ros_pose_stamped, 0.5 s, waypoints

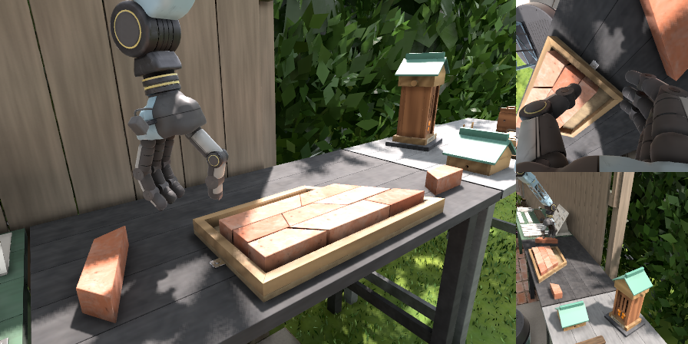R 674 -171 141, -17 4 -98, 96 -20 -18, 74, tips 0 -49 175, 30 48 178, 0 48 178, -30 48 178. Base. Camera 471 366 363, 13 -94 -33, -99 -13 -4
pose: {position: {x: 0.6736, y: -0.1706, z: 0.1410}, orientation: {x: -0.773, y: -0.628, z: 0.055, w: 0.071}}
gripper: {position: 0.0738}
thumb: {thumb_x: 0.0000, thumb_y: -0.0492, thumb_z: 0.1753}
index: {index_x: 0.0303, index_y: 0.0480, index_z: 0.1781}
middle: {middle_x: 0.0000, middle_y: 0.0479, middle_z: 0.1781}
ring: {ring_x: -0.0303, ring_y: 0.0482, ring_z: 0.1781}
base: {forward: 0.0000, left: 0.0000, turn_left: 0.000}

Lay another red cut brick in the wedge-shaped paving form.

pose: {position: {x: 0.7960, y: -0.0917, z: 0.1175}, orientation: {x: -0.564, y: -0.826, z: 0.006, w: 0.008}}
gripper: {position: 0.0741}
thumb: {thumb_x: 0.0000, thumb_y: -0.0496, thumb_z: 0.1753}
index: {index_x: 0.0303, index_y: 0.0476, index_z: 0.1780}
middle: {middle_x: 0.0000, middle_y: 0.0475, middle_z: 0.1781}
ring: {ring_x: -0.0303, ring_y: 0.0479, ring_z: 0.1780}
base: {forward: -0.0001, left: 0.0000, turn_left: 0.001}
